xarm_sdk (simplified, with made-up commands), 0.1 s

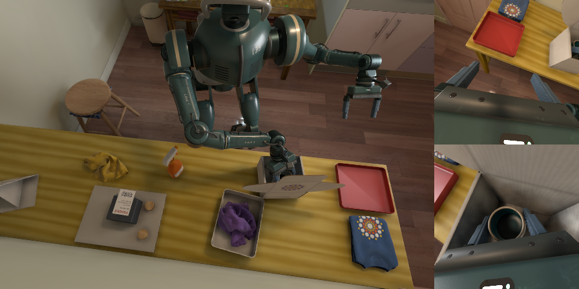R 522 139 78, 62 23 -75, 35 -94 0, 66. L 337 485 202, 70 -10 -71, -15 -99 0, 110. Base. Camera 721 -193 979, -42 8 -90, 19 98 0
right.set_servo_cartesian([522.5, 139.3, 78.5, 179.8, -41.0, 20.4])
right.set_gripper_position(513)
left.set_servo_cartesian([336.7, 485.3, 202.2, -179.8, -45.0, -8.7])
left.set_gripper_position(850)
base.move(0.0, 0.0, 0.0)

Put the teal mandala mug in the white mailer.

right.set_servo_cartesian([522.5, 139.3, 79.0, 179.9, -41.0, 20.4])
right.set_gripper_position(653)
left.set_servo_cartesian([336.7, 485.3, 202.1, -179.9, -44.9, -8.6])
base.move(-0.1, 0.0, 0.0)
